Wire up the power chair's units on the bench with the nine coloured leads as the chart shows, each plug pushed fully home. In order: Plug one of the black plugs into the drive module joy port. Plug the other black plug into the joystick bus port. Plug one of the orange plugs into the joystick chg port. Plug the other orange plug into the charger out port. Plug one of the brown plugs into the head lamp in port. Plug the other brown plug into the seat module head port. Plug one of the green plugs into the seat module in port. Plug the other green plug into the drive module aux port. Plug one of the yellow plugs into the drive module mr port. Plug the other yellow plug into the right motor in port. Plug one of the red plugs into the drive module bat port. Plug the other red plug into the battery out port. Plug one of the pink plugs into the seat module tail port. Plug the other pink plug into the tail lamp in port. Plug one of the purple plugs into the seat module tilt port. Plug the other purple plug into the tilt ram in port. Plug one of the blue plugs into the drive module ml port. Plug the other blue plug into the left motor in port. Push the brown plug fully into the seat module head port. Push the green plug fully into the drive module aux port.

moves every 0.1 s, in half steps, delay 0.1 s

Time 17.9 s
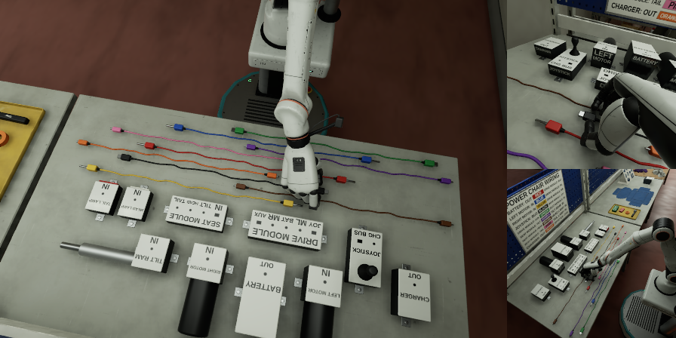C568 R550737325541591492482500402013t524542655i524591657m509561605r486557594l470556585e527599429

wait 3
R500498502
hold
R499496504
Ri500500499
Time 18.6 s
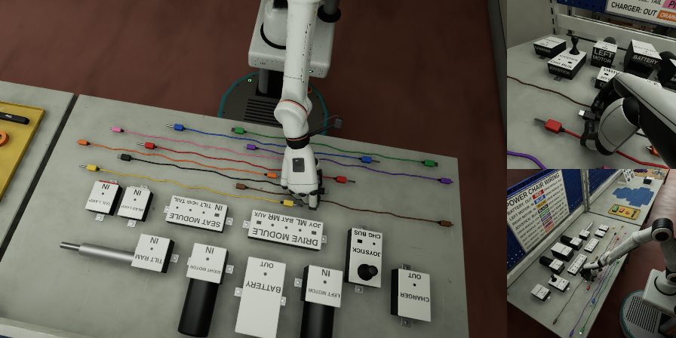C568 R550737325541591492481499402013t524542655i524591657m509561605r486557594l470556585e527599429

hold
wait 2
Rt500503500i500498501
Rt500505500i500496501
Ri500496500
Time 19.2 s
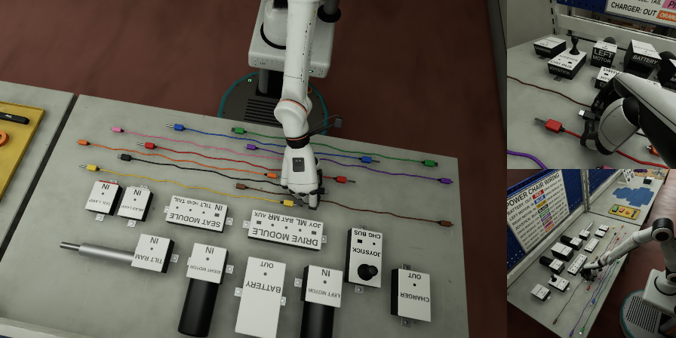C568 R550737326541591492481499402009t524545655i525590657m509561605r486557594l470556585e527599429

Rt500503500i501494500
Rt500502500i501494500
Rt500502500
Rt500500499i500497498
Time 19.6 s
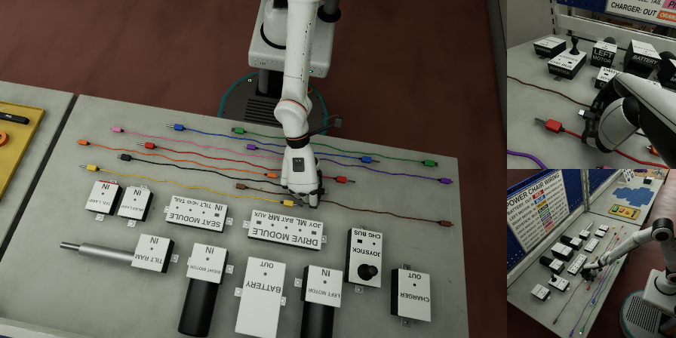C568 R550737326541591492481499402004t524547655i525585658m509561605r486557594l470556585e527599429

Rt501507496i501492495m500501497r500501497l501500497
Rt502513493i503486492m500499495r500500496l501500496
Rt502516493i503485493m500500495r500500496
Rt502516493i503485492m500500495r500500496l501501496
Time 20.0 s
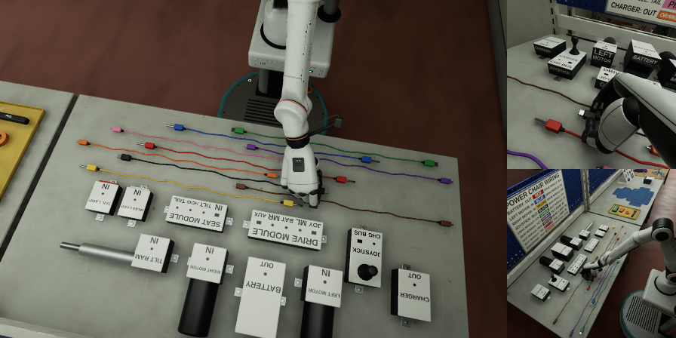C568 R550737326541591492481499402002t525548654i526583656m509561601r486557590l470556581e527599429

Rm500500495r500500496
Ri502484492m500500496r500501496l501501497
Rm500500496r500501496l500501497
Rt502516493m500500496r500501496l500501497
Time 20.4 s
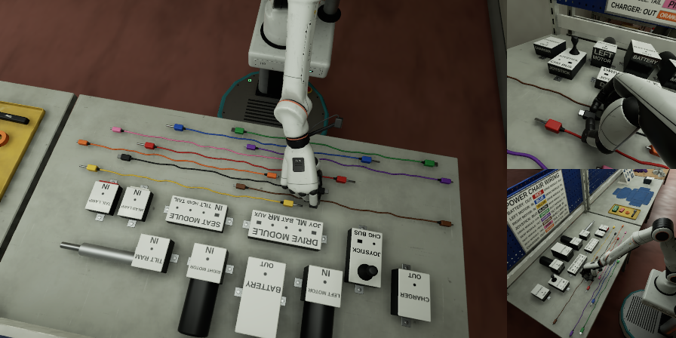C568 R550737326541591492481499402003t524548654i525583656m509561595r486558586l470557577e527599429

R500496502m500500496r500501496l500501497
R503484505m500501497r500501496l500501497
R507470508498498498500
R515458505494496499500m500502498r499502498l500501498
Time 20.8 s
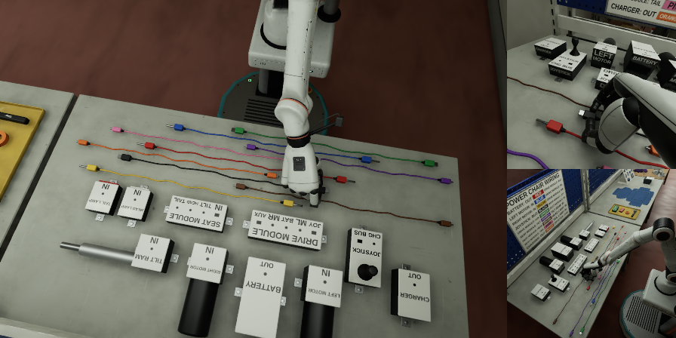C568 R551734326542591491482499402003t524548654i525583656m509562591r486559581l469559573e527598431

R525452499492494500500
R540458496494486509500
R552470495496478518500
R559482492497474522500
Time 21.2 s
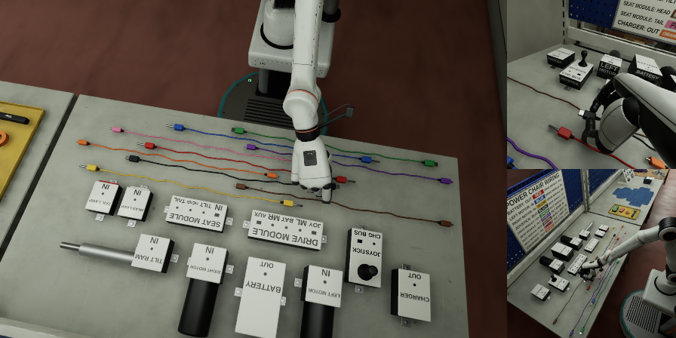C568 R559726325536593491492494400004t524548654i525583656m509564589r486560580l469559572e530595436

R559492490497474524500
R559496490495476525500
R559494490493476525500
R561494492491474525500
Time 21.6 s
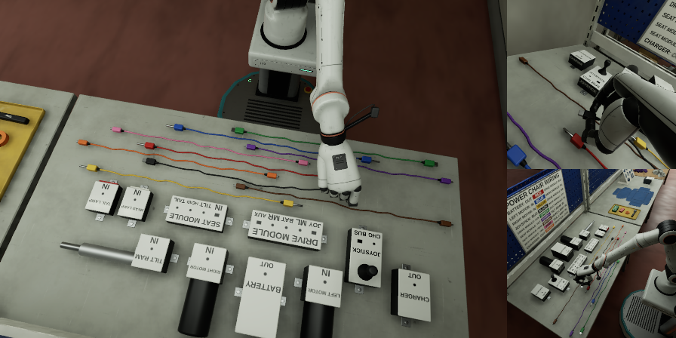C568 R572725323519598494514491401004t524548654i525583656m509564589r486560580l469559572e536597435

R561496492491474523500
R561494491489476522500
R557490490487476522500
R544482487486476519500
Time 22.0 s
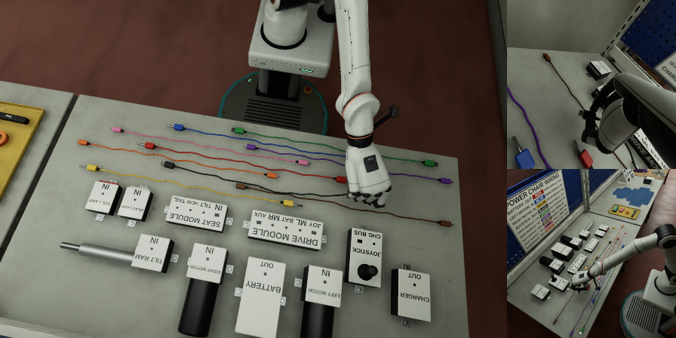C568 R584726320502599488534488407004t524548654i525583656m509564589r486560580l469559572e542599433

R529468480484478517500
R498460479484482517500
R474454478484484519500
R459454479484484519500
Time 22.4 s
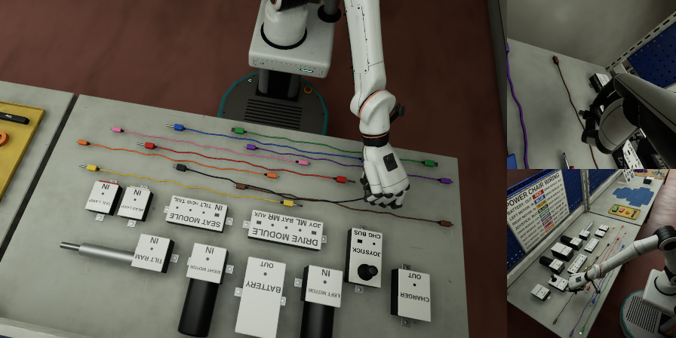C568 R584718315490596476550484415004t524548654i525583656m509564589r486560580l469559572e542598434

R457458481485480521500
R455462480484480525500
R455466482484480525500
R455468482484482525500
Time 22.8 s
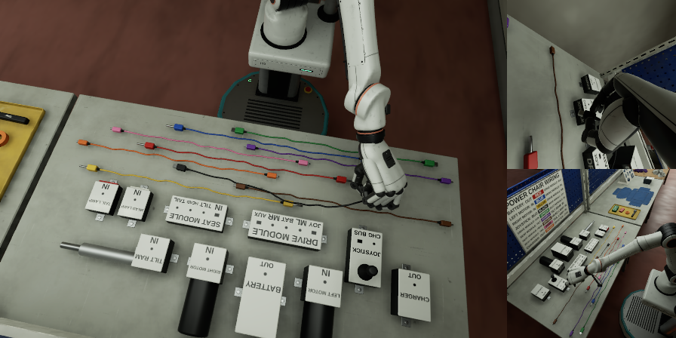C568 R574710309477590463566486426004t524548654i525583656m509564589r486560580l469559572e539596437

R457470483484484525500
R461478483485486521500
R464484486486488517500e493500503
R466486489486488516500e495488497
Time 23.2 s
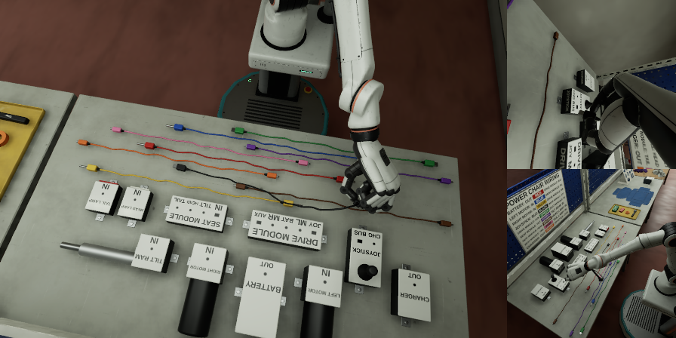C568 R566704305467582453574491434004t524548654i525583656m509564589r486560580l469559572e537596440

R459486479479484522500
R444498476475478530500
R437488468469472530500
R435486468468470528500
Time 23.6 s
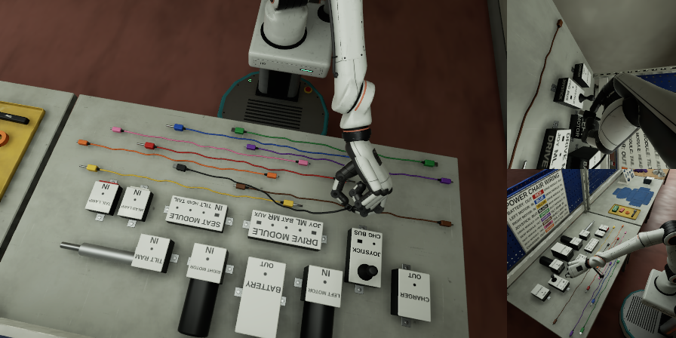C568 R557701299461569439581494442004t524548654i525583656m509564589r486560580l469559572e535595438

R441494471469468522500
R446506474474472515500
R452518477477472511500
R459528481480470508500
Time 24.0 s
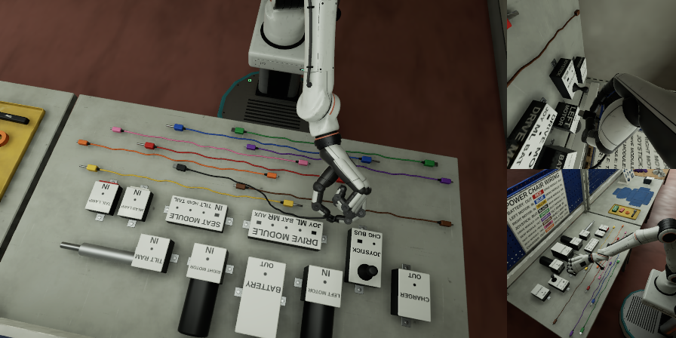C568 R546700292470550418593496464004t524548654i525583656m509564589r486560580l469559572e530597432

R470532489483470505500
R482530496487474503500
R492520500491482502500
hold
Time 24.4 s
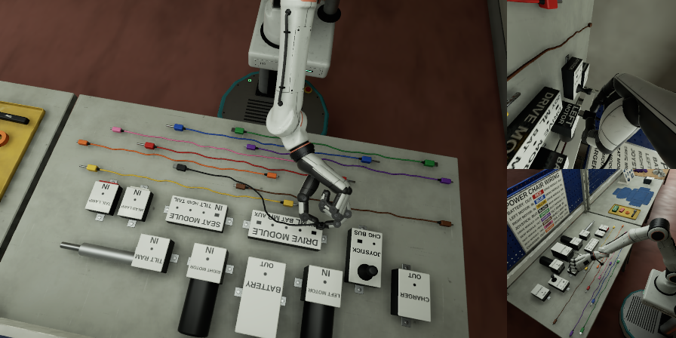C568 R542706290486540410598496483004t524548654i525583656m509564589r486560580l469559572e524603424

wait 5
R498498502
hold
hold
R497500503
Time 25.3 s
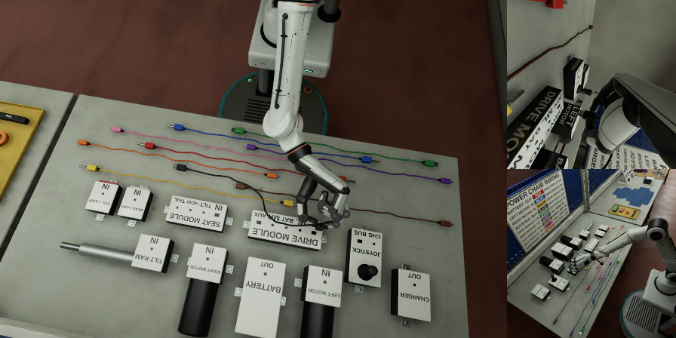C568 R542706289486540409598496483004t524548654i525583656m509564589r486560580l469559572e524603424

R500512502500502500500
R500524502500506500500
R500534500498508502500
R500538502498506502500
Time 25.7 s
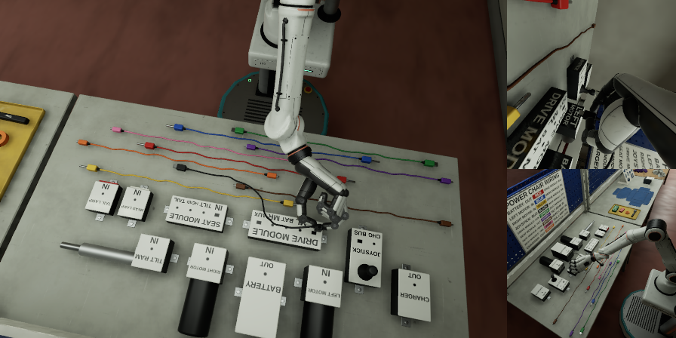C568 R542711289483540410598496479004t524548654i525583656m509564589r486560580l469559572e525605421

R500534502500506502500
R500524502500506502500
R500512502
hold
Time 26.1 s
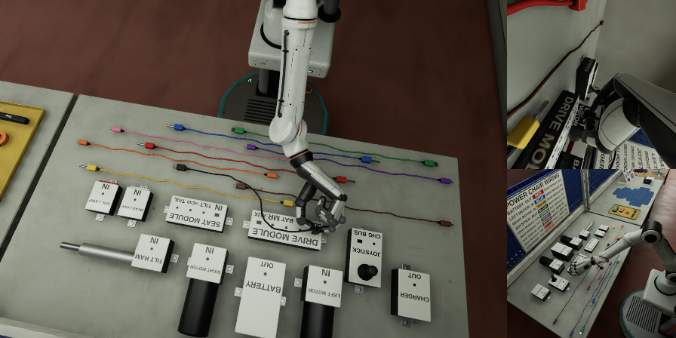C568 R542718289479539411597497476004t524548654i525583656m509564589r486560580l469559572e525607418

hold
R497502503498494500500
R497506503498488500500
R498508502
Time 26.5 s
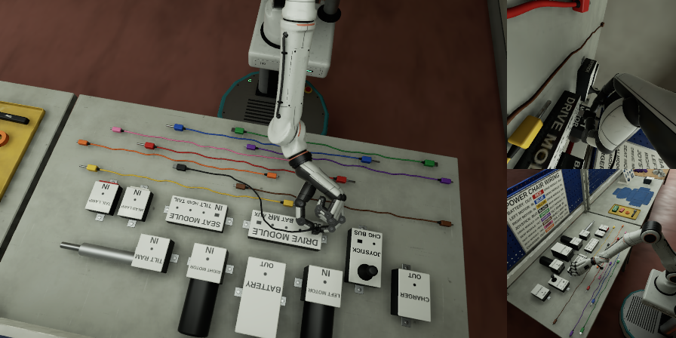C568 R542719290483539409598497480004t524548654i525583656m509564589r486560580l469559572e524608417

R500508502500496498500
R502510502
R498510502
R498508502
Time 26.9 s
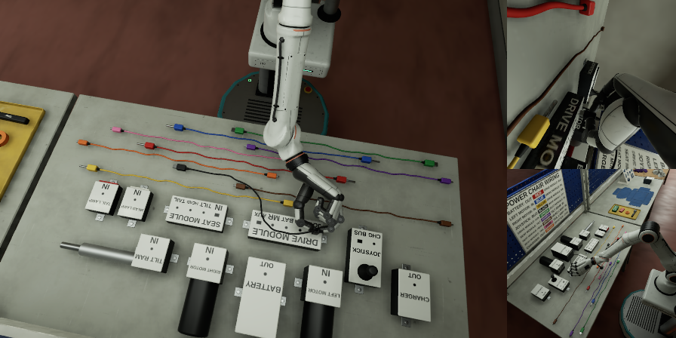C568 R542720289485539409598496482004t524548654i525583656m509564589r486560580l469559572e524610415

hold
hold
hold
R498504502498500498500
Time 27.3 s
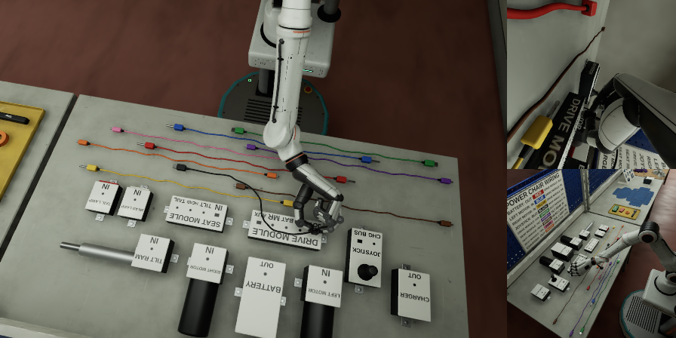C568 R542721289485539409598496482004t524548654i525583656m509564589r486560580l469559572e523610415

R498508502499500496500
R498512502499502496500
R496514501499502494500
R495516503499500494500
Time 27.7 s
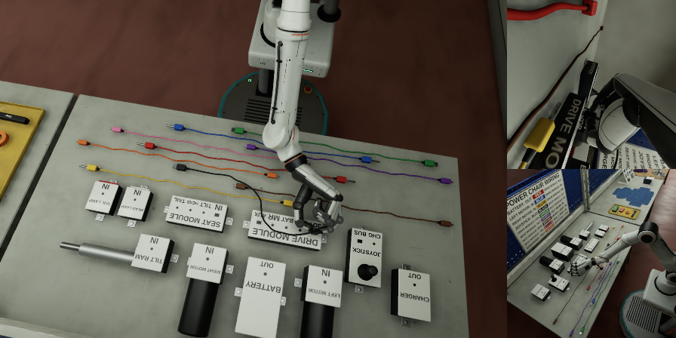C568 R542722289486538409598492481003t523549654i525583657m509564589r486560580l469559572e523611413

R495520503499500494500
R496522501
R496518499
R498518502
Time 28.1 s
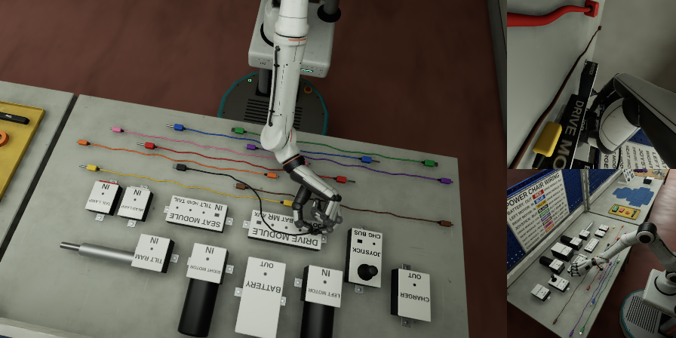C568 R542723289487538408598489482003t522549653i525583657m509564589r486560580l469559572e522613412

R498520502
R498520502
hold
hold
R498520502
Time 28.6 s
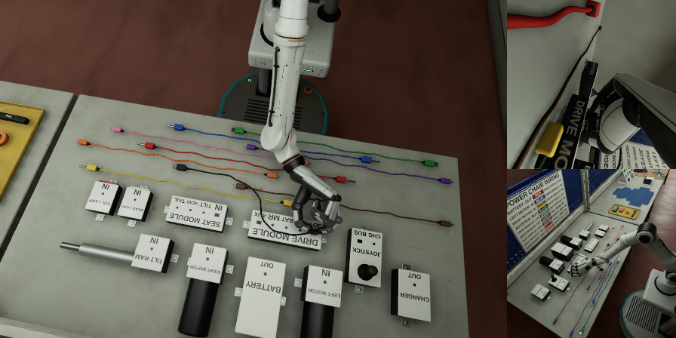C568 R542723289487538408598489482003t520549653i525583657m509564589r486560580l469559572e522613412

R498522502
hold
hold
hold
R498508502t503508497i502491496
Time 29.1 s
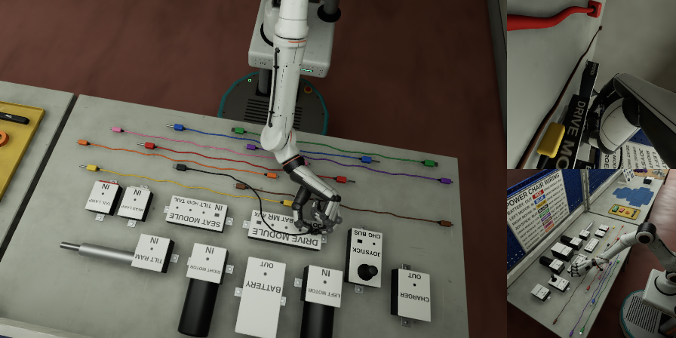C568 R542724289487538408598489482003t520549653i525583657m509564589r486560580l469559572e522613411

R500500502500500500500t501500500i500499500
R500498502t500499500i500501500
R500498502t500498500i500502500
R500486502501498506500t500498500i500502500
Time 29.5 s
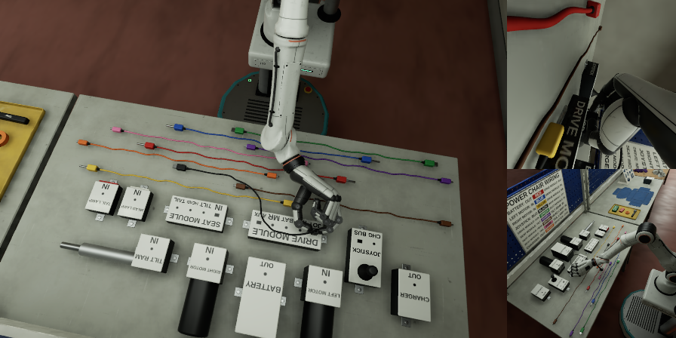C568 R542724289487538409598489482006t520547653i525585657m509564589r486560580l469559572e522613412

R500474500501498513500t500497500i500503500
R498466500503498515500t500497500
R500470502503498513500t500498500
R500478502t502500501i499502500m500498507r500499502l501497504
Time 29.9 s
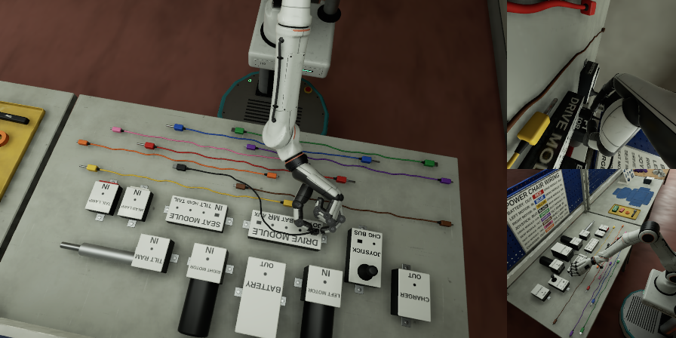C568 R542718289485538409599500484010t520544653i525588657m509564589r486560580l469559572e524608417

R500492502502500502500t503501501m500497510r500498509l501496505
R498498502t504501501m500498511r500499507l501498507
Ri500500499m500500508r500499504l501499504
Rm500500503r500500503
